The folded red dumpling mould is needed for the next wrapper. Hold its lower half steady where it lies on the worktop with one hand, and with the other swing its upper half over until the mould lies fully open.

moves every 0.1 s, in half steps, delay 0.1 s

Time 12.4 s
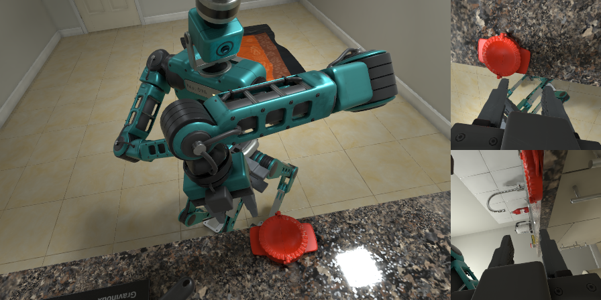C546 R511628344579505438496600503040e405652405 L495608313522597503403523496050e548563343

hold
hold
hold
hold
hold
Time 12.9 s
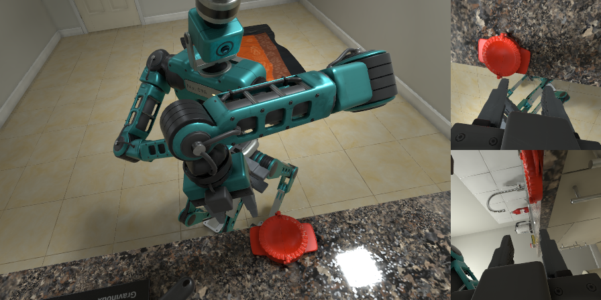C546 R511628343579505439496600503040e405652405 L495609313523597503403523496050e548563343

hold
hold
hold
hold
hold
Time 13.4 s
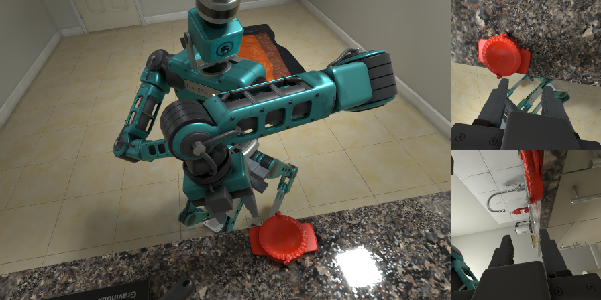C546 R511628343579505439496600503040e405652405 L495609313523597503403523496050e548563343

done
